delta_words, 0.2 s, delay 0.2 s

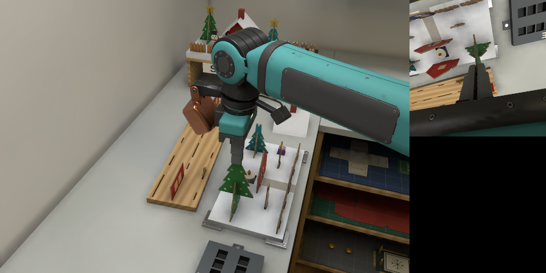R 60 501 596, 0 100 0, -34 0 -94, 2. Camera 1497, -1 60 80, 100 1 0

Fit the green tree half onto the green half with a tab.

R down 29 close 2
